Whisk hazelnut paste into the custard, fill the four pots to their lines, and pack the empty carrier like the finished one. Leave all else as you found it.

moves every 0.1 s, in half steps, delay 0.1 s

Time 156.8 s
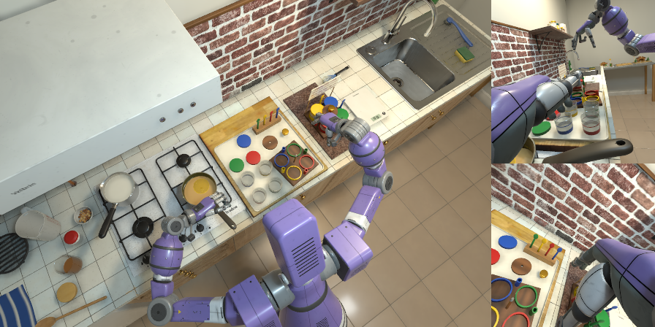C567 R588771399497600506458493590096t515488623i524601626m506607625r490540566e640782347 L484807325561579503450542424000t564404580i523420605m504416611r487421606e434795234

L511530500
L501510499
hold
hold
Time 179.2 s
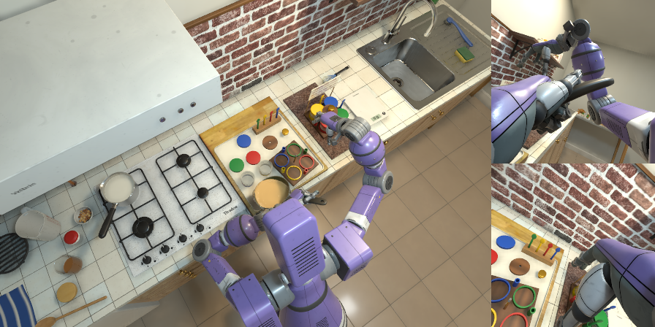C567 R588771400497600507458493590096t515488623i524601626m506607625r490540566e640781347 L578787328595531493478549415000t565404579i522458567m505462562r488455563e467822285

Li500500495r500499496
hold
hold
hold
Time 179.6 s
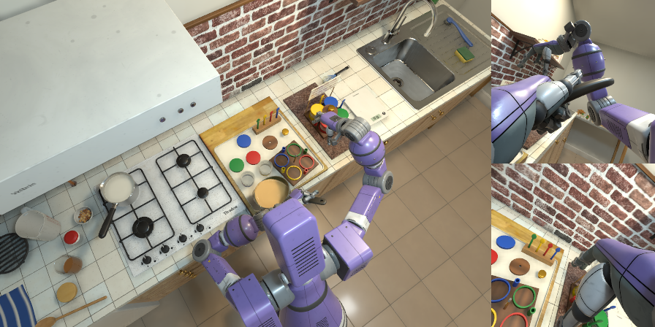C567 R588771400497600507458493590096t515488623i524601626m506607625r490540566e640781347 L578787328595530493479548415000t565404579i522458567m505462562r488456562e467822285

Lm500496494
L500494500
hold
hold
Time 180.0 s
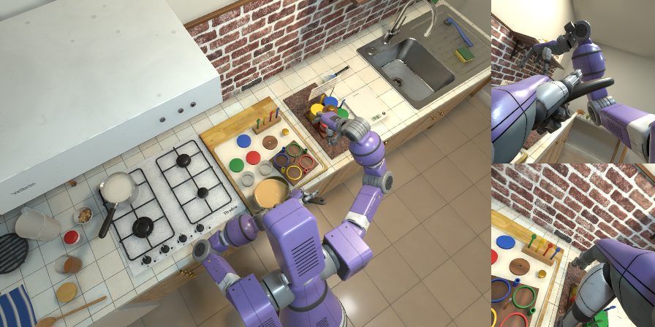C567 R588771400497600507458493590096t515488623i524601626m506607625r490540566e640781347 L578787328595530493479548415000t565404579i522458566m505462562r488456562e467822285

hold
hold
L499496499503500508500
L499494499
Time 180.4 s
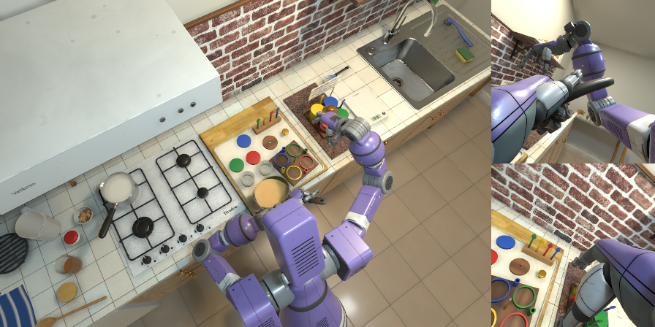C567 R588771400497600507458493590096t515488623i524601626m506607625r490540566e640781347 L578787328595530493479548415000t565404579i522458566m505462562r488456562e467822285

hold
Lr500498495
hold
hold
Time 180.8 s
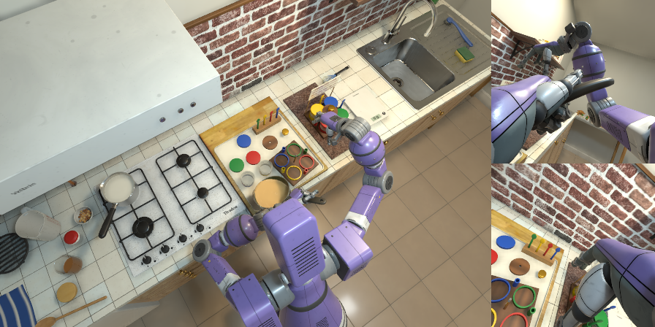C567 R588771400497600507458493590096t515488623i524601626m506607625r490540566e640781347 L578786328595529493479548415000t565404579i522458566m505462562r488456562e467822285

hold
L499494499
L497494500502500510500
hold
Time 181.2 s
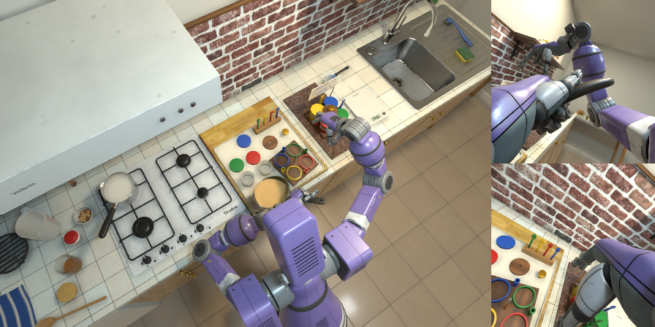C567 R588771400497600507458493590096t515488623i524601626m506607625r490540566e640781347 L578786328595529493479548415000t565404579i522458566m505462561r488456562e467822285

hold
hold
hold
L500494500504500510500
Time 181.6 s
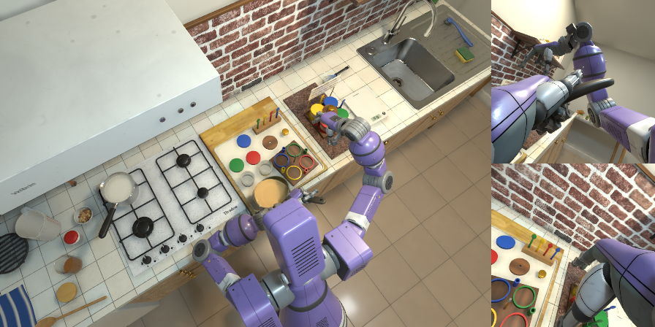C567 R588771400497600507458493590096t515488623i524601626m506607625r490540566e640781347 L577786328595529493479548414000t565404579i522458566m505462561r488456562e467822285

L499492499
hold
hold
hold
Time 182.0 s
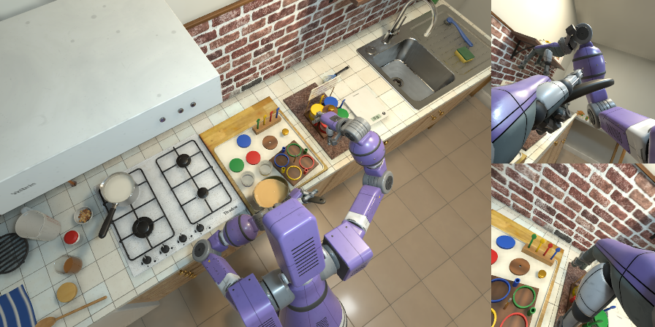C567 R588771400497600507458493590096t515488623i524601626m506607625r490540566e640781347 L577785328596529493479548415000t565404579i522458566m505462561r488456562e467822285

hold
hold
L500496500503500508500
hold
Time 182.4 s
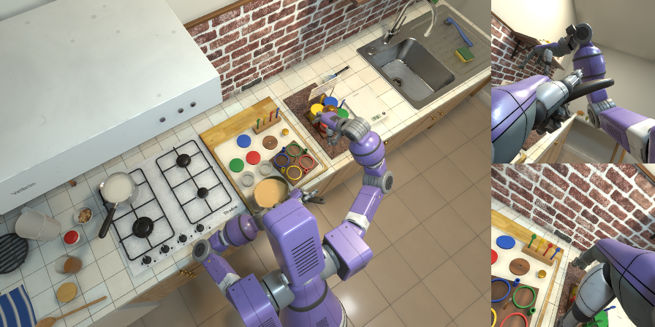C567 R588771400497600507458493590096t515488623i524601626m506607625r490540566e640781347 L577785328596529493479548415000t565404579i522458566m505462561r488456562e467822285

hold
hold
hold
L499496499
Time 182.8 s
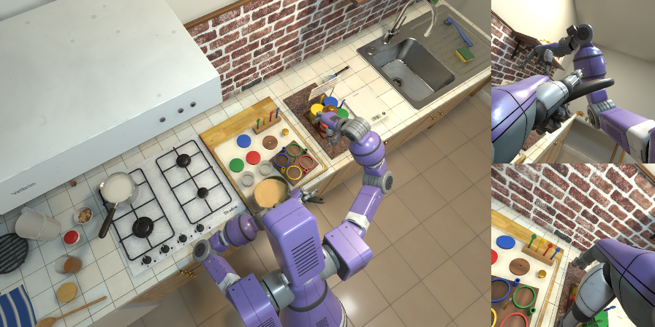C567 R588771400497600507458493590096t515488623i524601626m506607625r490540566e640781347 L577785328596528493480548414000t565404579i522458566m505462561r488456562e467822285

hold
hold
hold
L500496500
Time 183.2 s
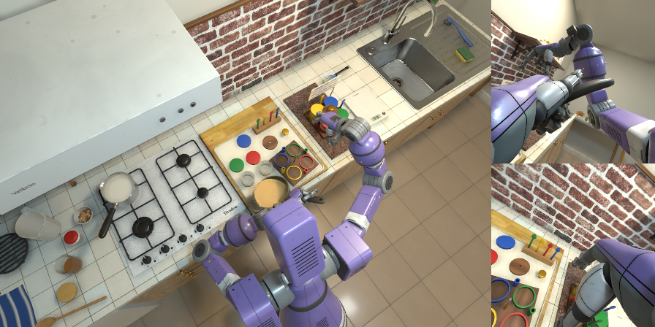C567 R588771400497600507458493590096t515488623i524601626m506607625r490540566e640781347 L577785328596528493480548414000t565404579i522458566m505462561r488456562e467822285

hold
hold
hold
hold
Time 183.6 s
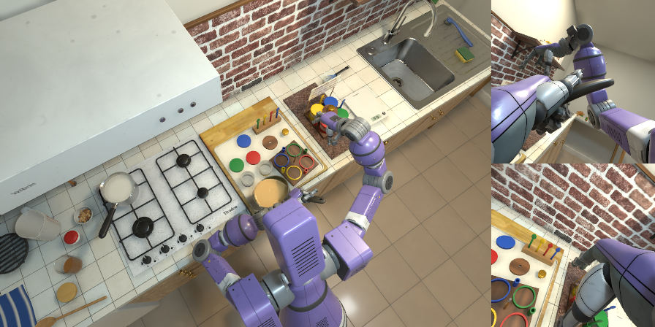C567 R588771400497600507458493590096t515488623i524601626m506607625r490540566e640781347 L577785328596528493480548414000t565404579i522458566m505462561r488456562e467822285

hold
hold
hold
hold
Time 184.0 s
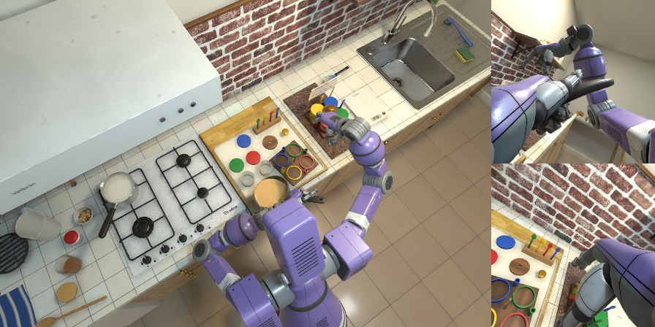C567 R588771400497600507458493590096t515488623i524601626m506607625r490540566e640781347 L577785328596528493480548414000t565404579i522458566m505462561r488456562e467822285

hold
hold
hold
hold
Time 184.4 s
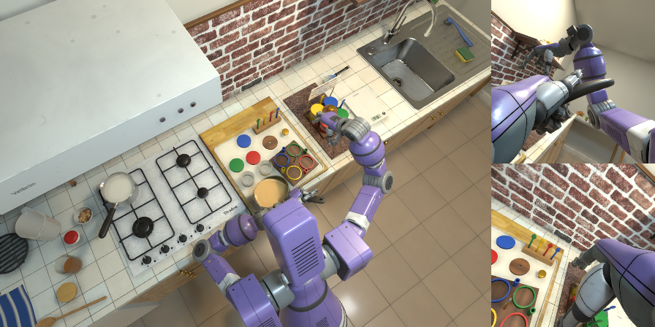C567 R588771400497600507458493590096t515488623i524601626m506607625r490540566e640781347 L577785328596528493480548414000t565404579i522458566m505462561r488456562e467822285

L499496499
hold
hold
hold
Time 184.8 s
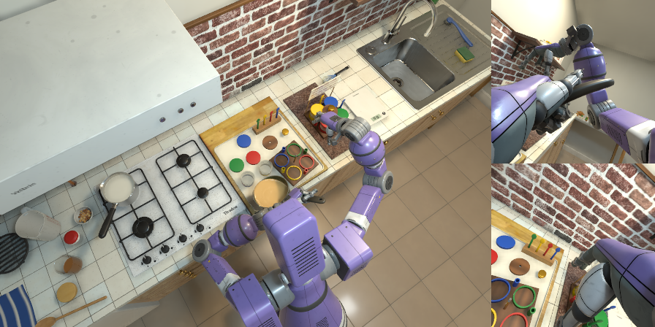C567 R588771400497600507458493590096t515488623i524601626m506607625r490540566e640781347 L577785328596528493480548414000t565404579i522458566m505462561r488456562e467822285

hold
hold
hold
hold
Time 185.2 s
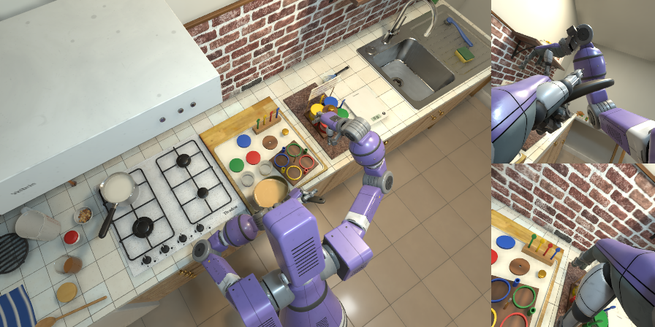C567 R588771400497600507458493590096t515488623i524601626m506607625r490540566e640781347 L577785328596528493480548414000t565404579i522458566m505462561r488456562e467822285

hold
hold
hold
hold
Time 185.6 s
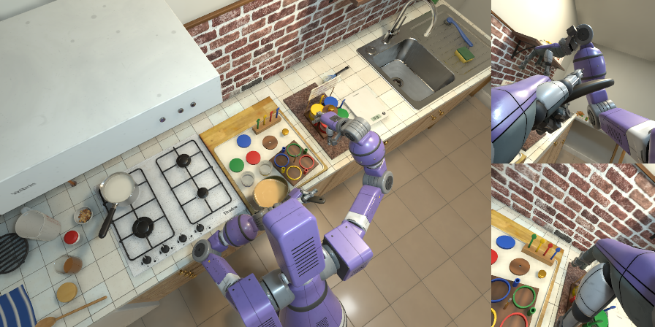C567 R588771400497600507458493590096t515488623i524601626m506607625r490540566e640781347 L577785328596528493480548414000t565404579i522458566m505462561r488456562e467822285

hold
L501498499
L507512496506500517500
L514528491510500524500
